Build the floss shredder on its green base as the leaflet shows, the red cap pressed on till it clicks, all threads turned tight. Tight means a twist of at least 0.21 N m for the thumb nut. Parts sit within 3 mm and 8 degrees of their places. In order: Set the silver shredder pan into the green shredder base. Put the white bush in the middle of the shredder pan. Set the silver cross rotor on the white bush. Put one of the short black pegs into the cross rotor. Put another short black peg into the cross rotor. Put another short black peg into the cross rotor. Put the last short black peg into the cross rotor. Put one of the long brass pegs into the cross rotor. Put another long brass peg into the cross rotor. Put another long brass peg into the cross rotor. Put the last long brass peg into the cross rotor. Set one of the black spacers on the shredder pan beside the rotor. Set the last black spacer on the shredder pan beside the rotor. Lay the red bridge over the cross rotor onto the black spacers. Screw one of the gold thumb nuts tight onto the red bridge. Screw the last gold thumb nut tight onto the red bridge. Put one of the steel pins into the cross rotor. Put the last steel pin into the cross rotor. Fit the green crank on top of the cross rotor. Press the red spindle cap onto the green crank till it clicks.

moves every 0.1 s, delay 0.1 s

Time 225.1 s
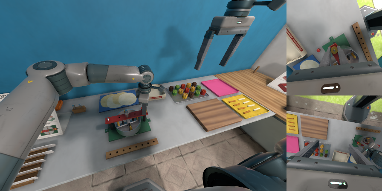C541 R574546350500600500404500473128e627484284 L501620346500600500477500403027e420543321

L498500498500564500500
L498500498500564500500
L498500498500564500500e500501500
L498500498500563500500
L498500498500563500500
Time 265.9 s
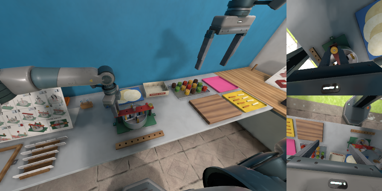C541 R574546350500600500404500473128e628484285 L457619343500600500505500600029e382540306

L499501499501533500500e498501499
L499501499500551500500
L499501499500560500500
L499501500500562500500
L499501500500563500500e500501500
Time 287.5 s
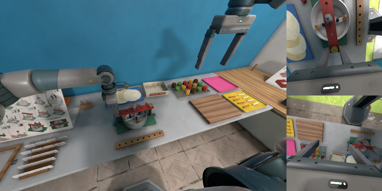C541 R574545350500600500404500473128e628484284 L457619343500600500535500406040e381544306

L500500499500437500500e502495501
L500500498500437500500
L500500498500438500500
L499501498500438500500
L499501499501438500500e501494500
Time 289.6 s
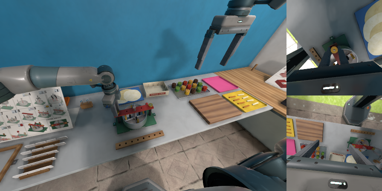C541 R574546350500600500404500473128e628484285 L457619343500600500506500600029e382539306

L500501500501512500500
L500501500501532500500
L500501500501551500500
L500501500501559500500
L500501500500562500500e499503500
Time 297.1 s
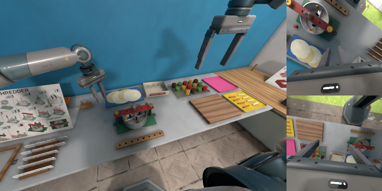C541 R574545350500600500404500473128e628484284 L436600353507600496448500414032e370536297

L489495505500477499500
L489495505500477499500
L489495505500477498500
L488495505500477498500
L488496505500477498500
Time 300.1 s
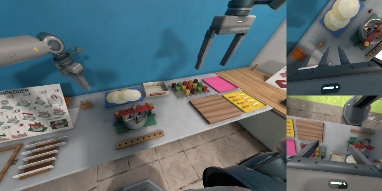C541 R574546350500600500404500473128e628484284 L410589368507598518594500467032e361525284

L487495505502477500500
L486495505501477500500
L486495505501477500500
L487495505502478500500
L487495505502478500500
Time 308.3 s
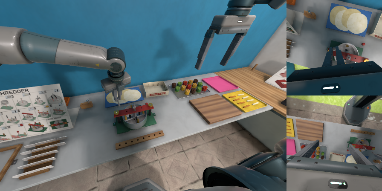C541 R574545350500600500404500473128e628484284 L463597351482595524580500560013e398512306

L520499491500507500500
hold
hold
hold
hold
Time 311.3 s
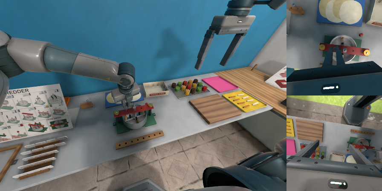C541 R574546350500600500404500473128e628484285 L472609348485596525586499551013e403519311

L500521498
L500514499
L499509499
L499505499
hold
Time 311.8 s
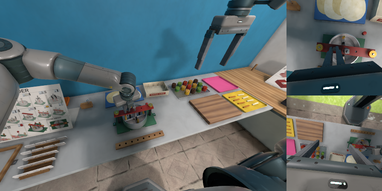C541 R574546350500600500404500473128e628484284 L472618348485596525586500551013e404525314

hold
hold
hold
L500501499500500500515
hold
hold
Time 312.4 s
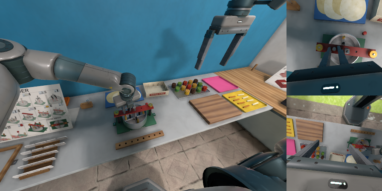C541 R574546350500600500404500473128e628484284 L472619348485596525586500551028e404525314

hold
L499497498e500493498
L499489498
L499478499
L499466499
L494463501
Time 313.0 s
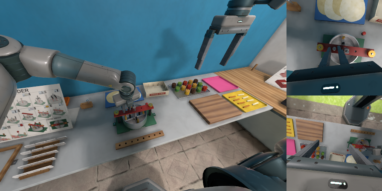C541 R574546350500600500404500473128e628484284 L472615347485596525586500551028e404522313

L487468503499500500500
L476481508498500499504
L465495514497500498500
L454506518496500497500
L447512521496500497500
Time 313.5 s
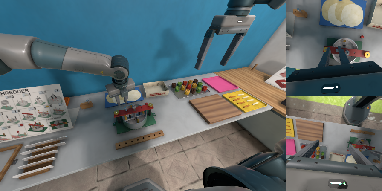C541 R574546350500600500404500473128e627484285 L465603351486596523586500551032e396517308

L443514522495500497500
L442515523495500497500e466517485
L442515523495500497500
L443514523496500497500
L443514523496500497500
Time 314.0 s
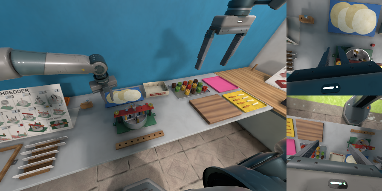C541 R574546350500600500404500473128e628484284 L438610362492599515586500551032e377527300

L443515522496500497500
L442514523496500498500
L443514522496500498500
L443514523496500498500
L443514522495500497500
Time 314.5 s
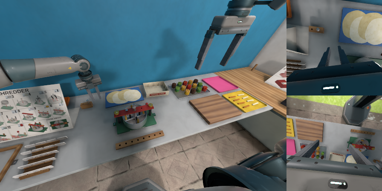C541 R574546350500600500404500473128e628484284 L415615372496600508586499551032e371534297

L447513521496500497500
L454511518497500498500
L465509513498500499500
L478505509
L488503504499500500500
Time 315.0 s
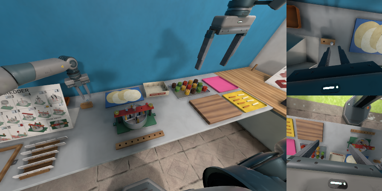C541 R574546350500600500404500473128e628484284 L393621382501600501586499551032e372543299

hold
hold
hold
hold
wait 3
L500506499
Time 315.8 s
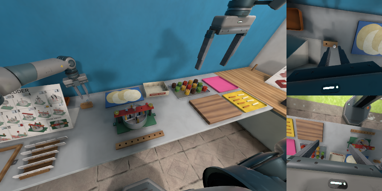C541 R574546350500600500404500473128e628484284 L390622383501600500586499551032e373544300

L501512499501500501500
L501520499
L500523499
L500522499
L500518499
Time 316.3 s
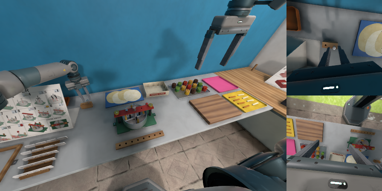C541 R574546350500600500404500473128e628484284 L390628383500600501586500551032e373547300

L500512499
L500508499
L500504499
hold
hold
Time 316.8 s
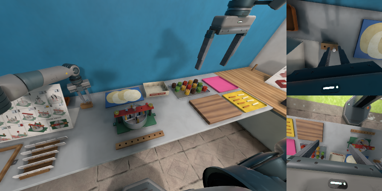C541 R574546350500600500404500473128e628484284 L390633383500600501586500551032e373550301

L499500499500500500468
hold
hold
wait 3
L501493498
L500484498
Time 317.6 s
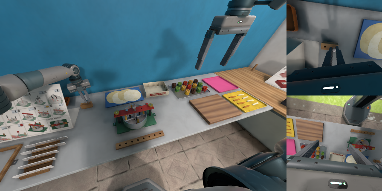C541 R574546350500600500404500473128e628484284 L390633384500600500586500551014e373550301

L500469499
L500459498
L503454498e504473500
L507457498
L518467499
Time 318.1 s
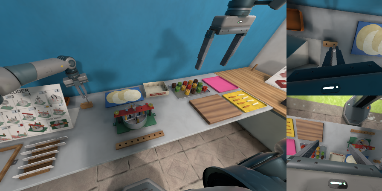C541 R574546350500600500404500473128e628484284 L390619383500600501586500551014e373542299

L530478500
L545488501
L555492501
L562493499
L564493497
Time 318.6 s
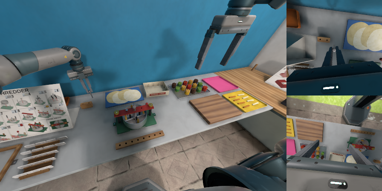C541 R574545350500600500404500473128e628484284 L405609384500600501586500551014e378535302

L564493495
L564493493
L563493490
L563493487e529490513
L562493484e528489511
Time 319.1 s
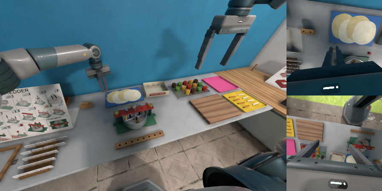C541 R574545350500600500404500473128e628484284 L437605381499600501586500551014e392530310

L561493481e529489511
L560493479e528489509
L559493476
L558493473
L557493471
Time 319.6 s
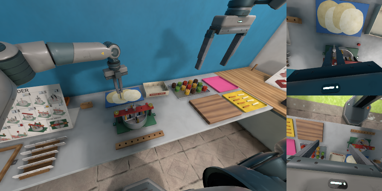C541 R574546350500600500404500473128e628484284 L462602374499600501586500551014e402526313

L556493469
L554494468
L549494469
L542495472
L530496479
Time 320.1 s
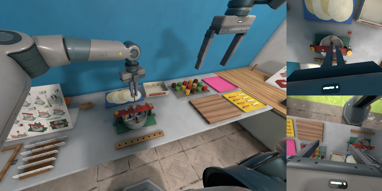C541 R574546350500600500404500473128e628484284 L487599360499600501586500551014e415521315

L518498486
L508499493
hold
hold
hold
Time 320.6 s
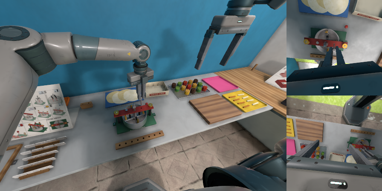C541 R574546350500600500404500473128e627484284 L495598355500600501586500551014e420519316

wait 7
L499506498
L499512498
L499515498
L499514498500500499500
L500513498
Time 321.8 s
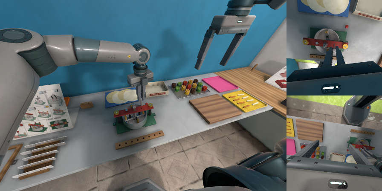C541 R574546350500600500404500473128e628484284 L495602355500600501586500551014e420522317

L499512499
L499511499
L500509499
L500506498
hold
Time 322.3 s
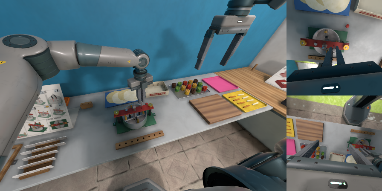C541 R574546350500600500404500473128e628484284 L495606354501600500586500551014e420524317

L499501499
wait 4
L498500499
hold
hold
hold
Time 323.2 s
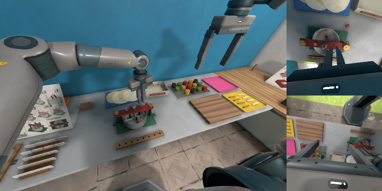C541 R574546350500600500404500473128e627484284 L495607354501600500586499551014e419525317

L499506500
L499513500
L499522499
L499528499
L499527499
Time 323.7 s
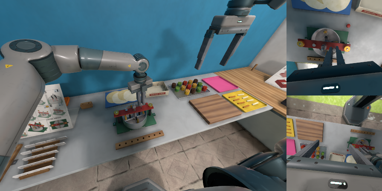C541 R574546350500600500404500473128e627484285 L495613355501600500586499551014e419528319

L499522500
L499514500
L499510500
hold
hold
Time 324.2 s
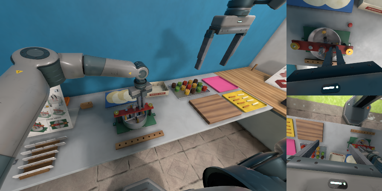C541 R574546350500600500404500473128e627484285 L495620354501600500586500551014e420532320

hold
L499502500500500500514
hold
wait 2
L499498499
L499491499
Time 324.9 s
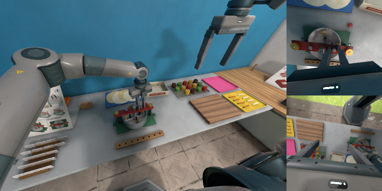C541 R574546350500600500404500473128e627484285 L495620355500600500586500551028e420532320

L500478499
L500465498
L496460497
L491461496
L480471493
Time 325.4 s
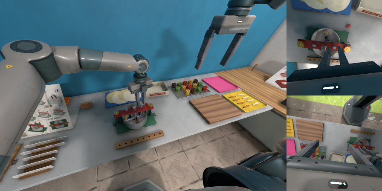C541 R574546350500600500404500473128e628484284 L495609355501600500586499551028e419526318

L468483490500501500500
L454494487500502500500
L445500485e453495483
L441505483500502500500
L440510482499502500500
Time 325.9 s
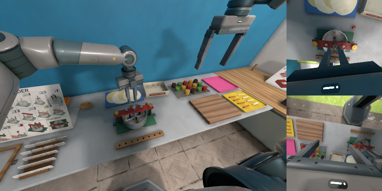C541 R574546350500600500404500473128e628484284 L480601351501600501587499550028e404521312

L441515482499503501500
L441519483499503501500
L442520483
L441521483500502500500
L441521483500502500500e456511469
